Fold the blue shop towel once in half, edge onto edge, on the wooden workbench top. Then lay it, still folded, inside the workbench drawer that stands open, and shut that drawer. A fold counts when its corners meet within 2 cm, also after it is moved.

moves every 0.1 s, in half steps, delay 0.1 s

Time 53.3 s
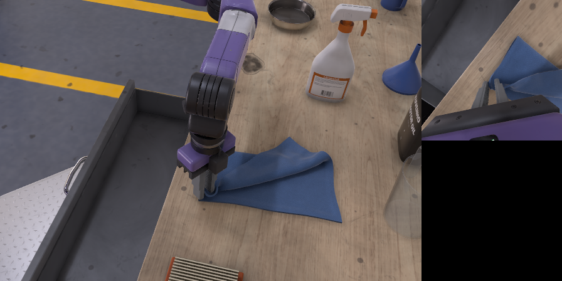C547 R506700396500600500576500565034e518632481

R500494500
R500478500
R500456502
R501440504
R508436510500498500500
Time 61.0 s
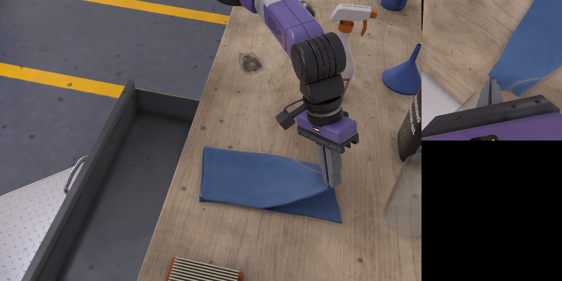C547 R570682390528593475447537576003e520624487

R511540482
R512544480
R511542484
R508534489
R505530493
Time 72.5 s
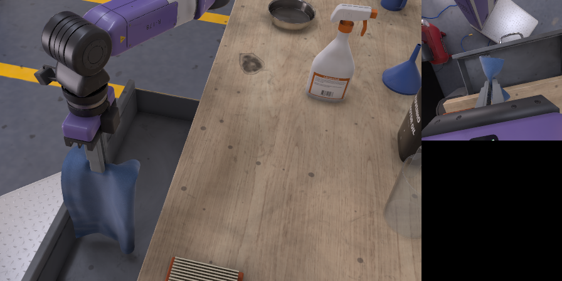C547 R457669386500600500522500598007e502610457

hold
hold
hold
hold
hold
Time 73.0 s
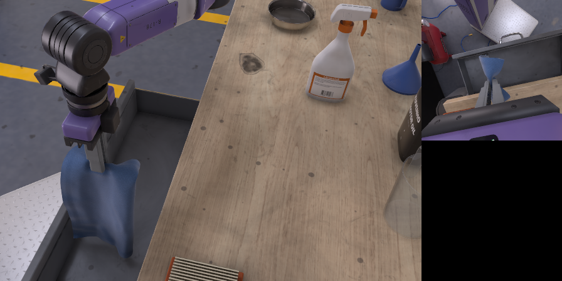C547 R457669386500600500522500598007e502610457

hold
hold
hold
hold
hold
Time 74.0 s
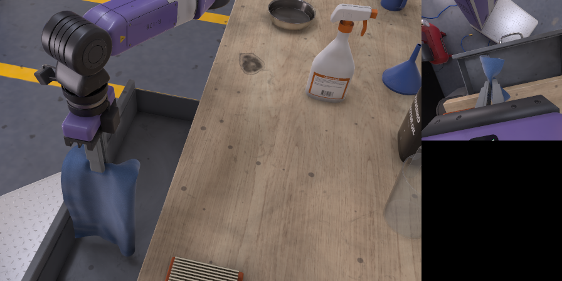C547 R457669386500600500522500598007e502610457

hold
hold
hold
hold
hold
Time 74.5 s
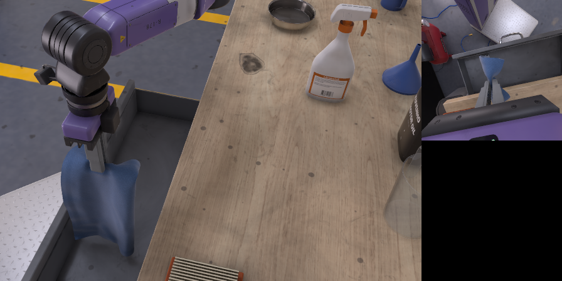C547 R457669386500600500522500598007e502610457

hold
hold
hold
hold
hold
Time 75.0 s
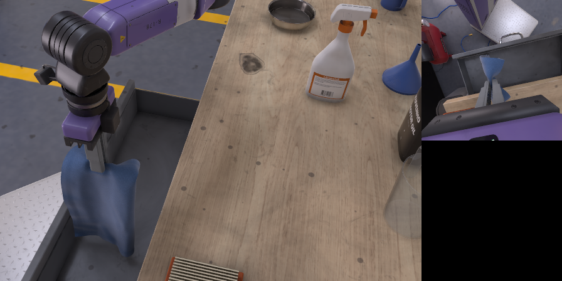C547 R457669386500600500522500598007e502610457

hold
hold
hold
hold
hold
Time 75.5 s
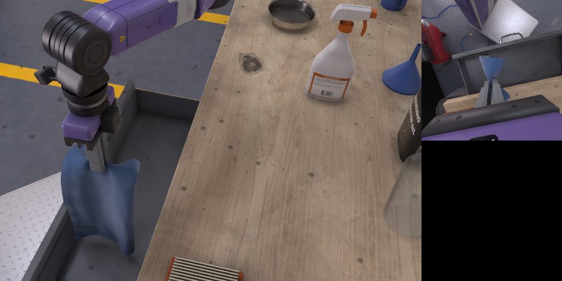C547 R457669386500600500522500598007e502610457

hold
hold
hold
R501516514504500499500
R505536527506500499500
R509550542511500498500
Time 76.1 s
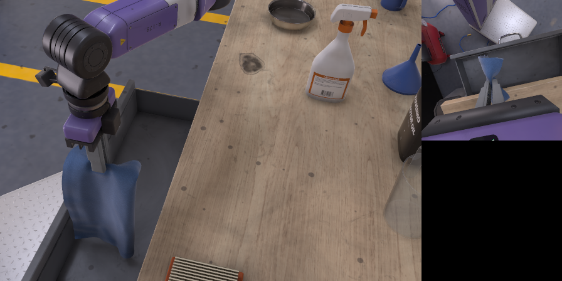C547 R457671387501600502521498598007e502611457

R510554555517500497500
R513558563521500496500
R514562570525502494500
R515564574525502494500
R515562574525500494500e507514507
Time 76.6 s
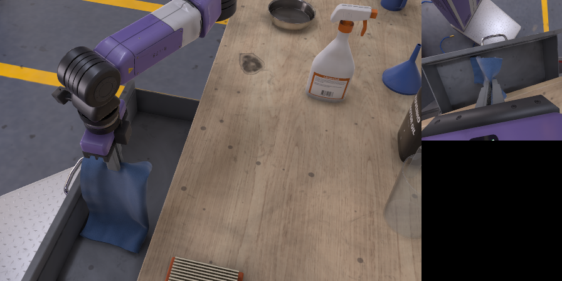C547 R461688403504598520522480596007e506618460

R515562576526500493500e503500505
R515560574526500493500
R515560574525500494500
R515560572525500494500
R513560572525500494500e499524496
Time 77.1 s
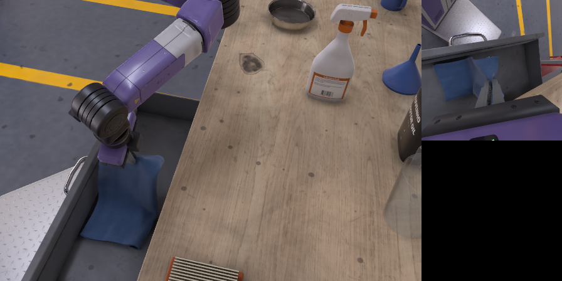C547 R466707425510589544519455587007e508625462

R513560574525500494500e496512491
R515560572525500494500e495522493
R515560572525498494500e495542495
R512554567525498494500e496542497
R511550561521500496500e494542497
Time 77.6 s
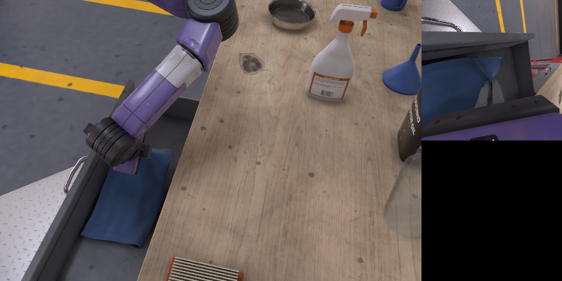C547 R470724445514576564516435574006e507633461

R509544548515502497500
R506534532507500497500
R504532523502500498500
R503526519
R502514511
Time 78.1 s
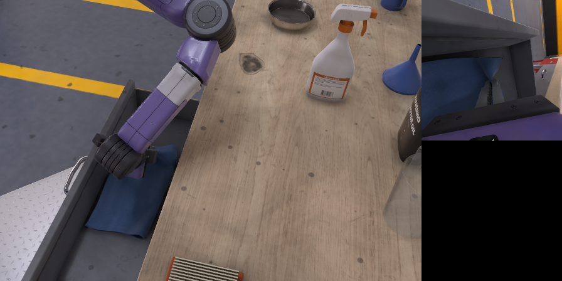C547 R472735454515571569515429569006e507640462

R499504504
hold
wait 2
R500496500500500500525
hold
hold
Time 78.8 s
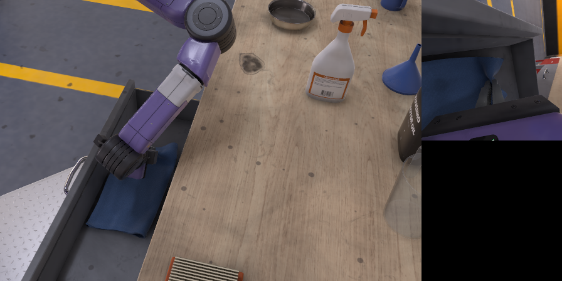C547 R472735454515571569515430570006e507641463

R498498502
hold
hold
R500496500
R500478500
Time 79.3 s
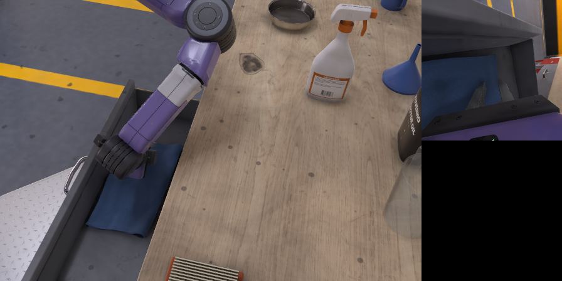C547 R472735454515571569515430569031e507641463

R500456502
R498436502
R495426503
R491424502488502500500
R485424503474504499500
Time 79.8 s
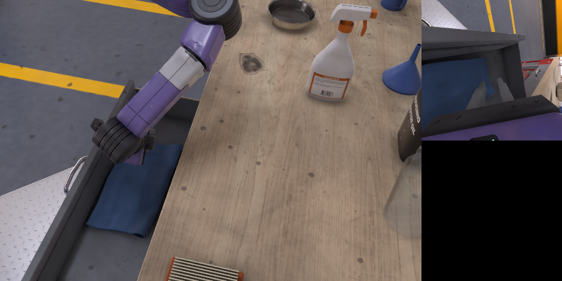C547 R471719454516574566516432572031e510629466

R481426505462504499500
R477432506455506500500
R479446506461506501500
R483462505473504501500
R491478502486502501500
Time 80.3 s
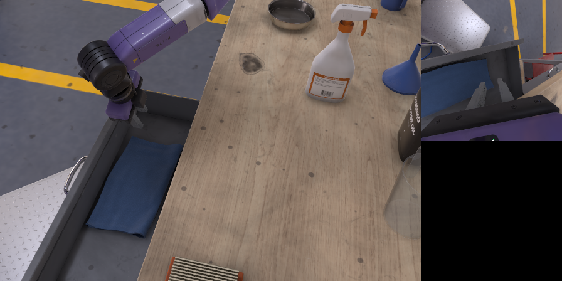C547 R466704456519591538520459589031e516613479

hold
hold
hold
hold
R477500506500500498500
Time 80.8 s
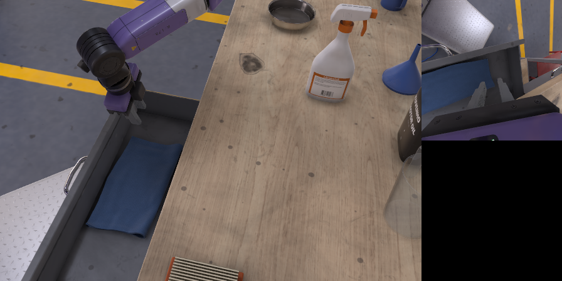C547 R466702456518592534520463591031e517611482

R451502511501500496500
R426502515499502494500
R411504520498504491500
R402512523498504491500
R405524521498504489500
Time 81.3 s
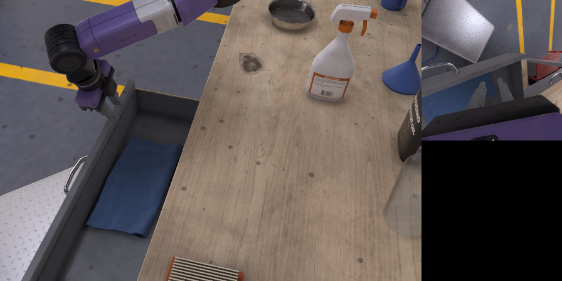C547 R446704460525591532520463591031e506615461

R426544515498504487500
R453566510497506485500
R477580506497506485500
R493582503496506487500
R511574498496506487500
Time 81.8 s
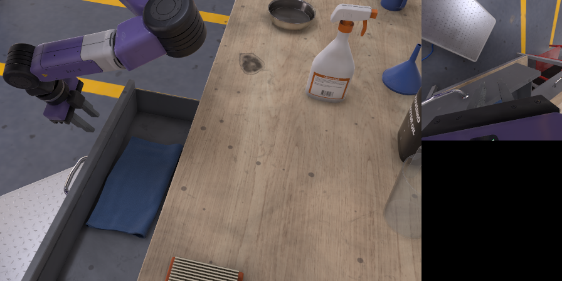C547 R435723462539588528519462590031e487630440

R523558496497506485500
R538534493497506485500
R551514489494506487500
R566504486495508485500
R583502481495508481500
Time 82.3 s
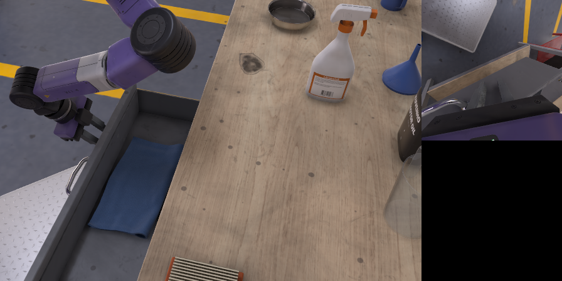C547 R446732460552582522520463591031e484634439

R593500480495508481500
R595500481496508479500
R597500479496508479500
R595498479496508479500
R595498479496508479500
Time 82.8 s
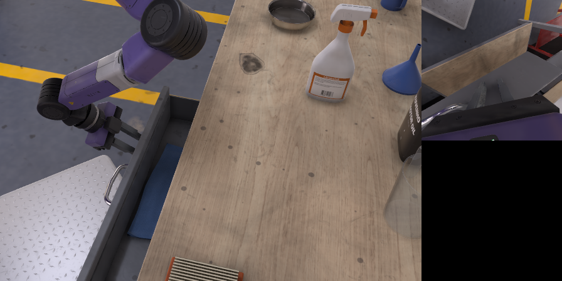C547 R471733454568571515520462591031e489628442

R593498480496508479500e509484506
R593498480494508479500e509490508
R591498480494508479500
R587498481495508481500
R577496481497508483500e560544562
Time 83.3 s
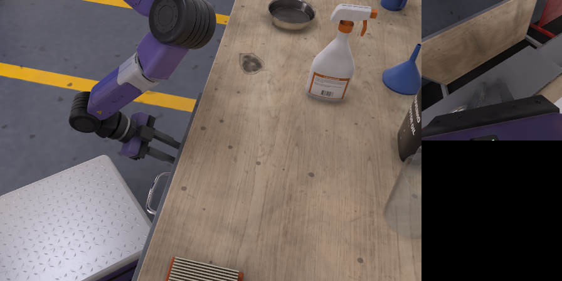C547 R496733449582557506520463591031e495628447

R559498486497506485500e551538554
R542498491498504491500e528524536
R530498493499502494500e522508524
R525498494499500496500e515508519
R523498496498502498500e513506519
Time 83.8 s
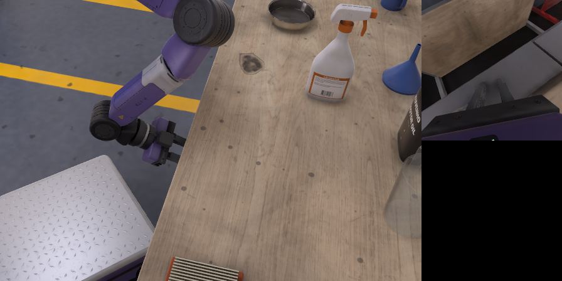C547 R508733446587550502519462591031e504634457

R519498497498502498500e513502517
R513498498e508504512
hold
hold
R489490502500500498538
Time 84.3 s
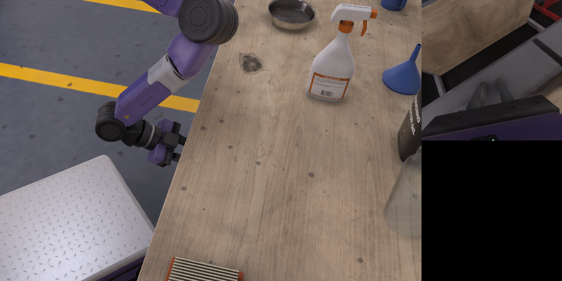C547 R510733446587550501520463591031e506635460

R470480507
R445472512
R432468516e472498464
R428466515e452484442
R432466514e444474437
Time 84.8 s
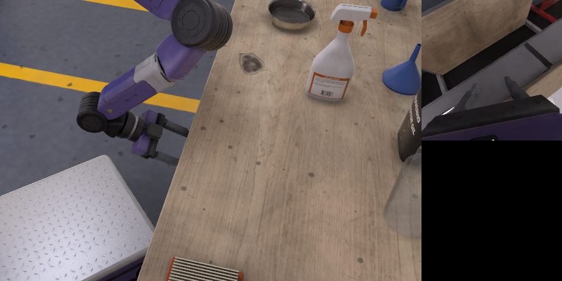C547 R496726449587549501520463591069e499634452

R447472513e447474446
R464480510e455480459
R481488505e476484477
R494494501
hold
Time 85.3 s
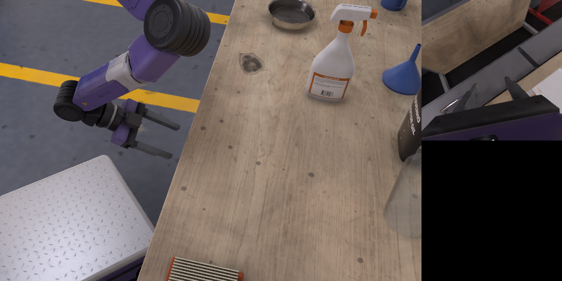C547 R488721451587549501520463591069e490629443

hold
hold
hold
hold
hold
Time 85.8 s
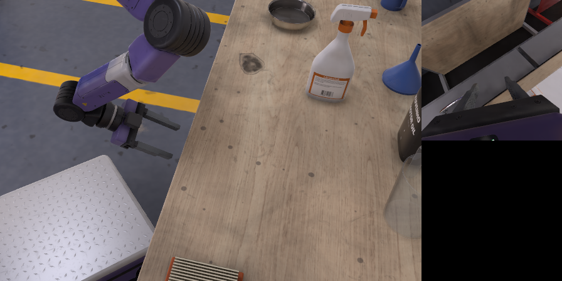C547 R488721451587549501520462591069e490629443

hold
R498498502
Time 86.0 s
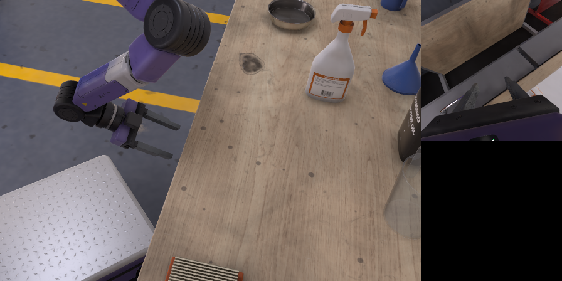C547 R488721451587549501520462591069e490629443

hold
hold
hold
hold
hold
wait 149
done
